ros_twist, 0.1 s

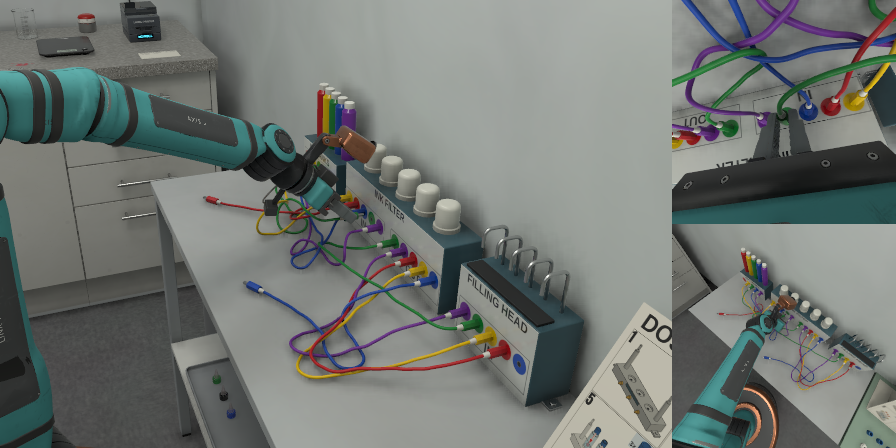R 670 262 82, 73 6 -69, -8 100 1, 13. Camera 240 -906 710, 29 84 -46, 95 -32 2

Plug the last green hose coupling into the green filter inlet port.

twist: {linear: {x: 0.035, y: 0.000, z: -0.022}, angular: {x: 0.21, y: 0.00, z: -0.01}}
gripper: {position: 0.000}
